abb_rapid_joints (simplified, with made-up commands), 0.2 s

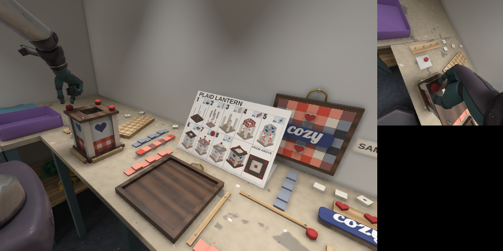R joints -73 25 -18 90 0 46 19, 327 442 237, -21 -17 -96, 75 60 -27, 21, tips 15 22 124, 15 72 125, 6 43 74, -10 40 66, -22 39 60. Torso joints 675. Base. Camera 152 -400 466, 67 62 -41, 69 -72 4
MoveAbsJ [-73.3,24.5,-18.3,90.3,0.4,46.2,19.2], v10, fine, tool0;
g_MoveTo 20.9;
Set_thumb [14.9,21.9,124.3];
Set_index [14.8,72.0,125.1];
Set_middle [6.5,43.4,73.7];
Set_ring [-10.0,40.0,66.1];
Set_little [-21.5,39.1,59.7];
Set_torso [674.6];
Set_base [0.0,0.0,0.0];

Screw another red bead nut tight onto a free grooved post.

MoveAbsJ [-56.5,24.4,-1.9,89.1,11.2,45.9,-25.9], v400, fine, tool0;
Set_thumb [14.7,22.0,124.3];
Set_index [14.6,71.8,125.1];
Set_middle [6.4,43.5,73.9];
Set_ring [-10.1,40.0,66.2];
Set_little [-21.0,39.1,59.0];
Set_base [0.0,-0.1,0.0];
